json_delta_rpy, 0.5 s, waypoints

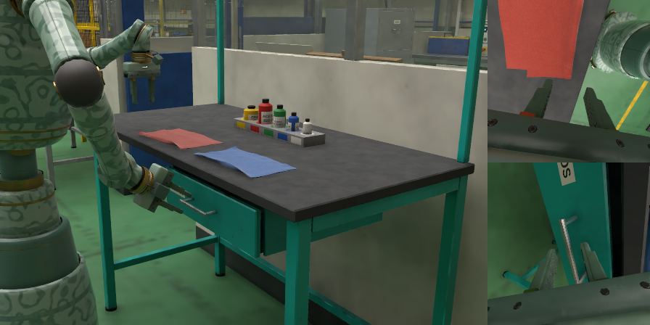R 318 -365 776, 83 0 -56, 56 1 83, 36. L 422 76 984, 0 0 -100, -100 0 0, 49. Base. Camera -307 -1533 1242, 56 79 -26, 82 -58 0

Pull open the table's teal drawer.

{"right": {"position": {"x": 27.4, "y": 0.5, "z": -19.1}, "rotation": {"roll": -0.2, "pitch": 0.2, "yaw": -0.1}, "grip": 0.06}, "left": {"position": {"x": 0.4, "y": -0.2, "z": -0.4}, "rotation": {"roll": 0.2, "pitch": -0.2, "yaw": -0.1}}, "base": {"forward": 0.0, "left": 0.2, "turn_left": 0.0}}
